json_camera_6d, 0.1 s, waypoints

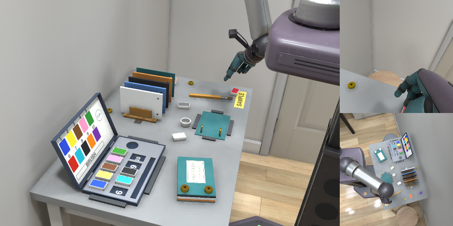R 218 -146 1359, -49 65 58, 28 -51 81, 27, tips 15 17 125, 15 76 125, 6 43 74, -10 40 66, -21 39 60. Base. Camera 705, 4 -84 -54
{"arm": {"position": [0.218, -0.146, 1.359], "rotation": [-0.824, -0.563, -0.062, 0.285, -0.507, 0.813], "gripper": 0.027, "thumb": [0.015, 0.017, 0.125], "index": [0.015, 0.076, 0.125], "middle": [0.006, 0.043, 0.074], "ring": [-0.010, 0.040, 0.066], "little": [-0.021, 0.039, 0.060]}, "base": [0.000, 0.000, 0.000]}

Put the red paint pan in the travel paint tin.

{"arm": {"position": [0.250, -0.134, 1.386], "rotation": [-0.778, -0.628, 0.004, 0.395, -0.484, 0.781], "gripper": 0.028, "thumb": [0.015, 0.017, 0.125], "index": [0.015, 0.076, 0.125], "middle": [0.006, 0.044, 0.073], "ring": [-0.010, 0.040, 0.066], "little": [-0.021, 0.039, 0.060]}, "base": [-0.001, 0.001, 0.000]}
